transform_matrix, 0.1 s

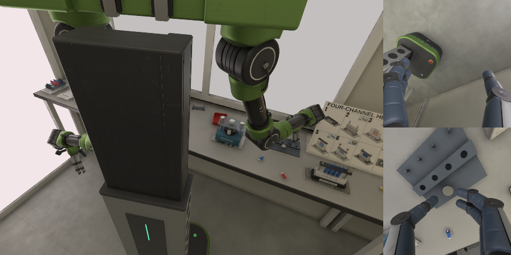R 476 -562 916, 0 0 -100, -71 -71 0, 31, tips 0 -24 145, 12 24 146, -12 23 146. L 195 548 764, -4 -24 -97, 87 47 -15, 126, tips 0 75 145, 12 -74 147, -12 -74 147. Base. Camera -453 -177 1663, 77 13 -63, 19 -98 4
right matrix: 0.708 -0.706 0.000 0.476 -0.706 -0.708 -0.003 -0.562 0.002 0.002 -1.000 0.916; gripper: 0.031; thumb: 0.000 -0.024 0.145; index: 0.012 0.024 0.146; middle: -0.012 0.023 0.146
left matrix: -0.496 0.867 -0.038 0.195 0.847 0.474 -0.241 0.548 -0.191 -0.152 -0.970 0.764; gripper: 0.126; thumb: 0.000 0.075 0.145; index: 0.012 -0.074 0.147; middle: -0.012 -0.074 0.147
base: 0.000 0.000 0.000

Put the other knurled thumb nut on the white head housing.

right matrix: 0.708 -0.706 0.000 0.476 -0.706 -0.708 -0.003 -0.563 0.002 0.002 -1.000 0.892; thumb: 0.000 -0.025 0.145
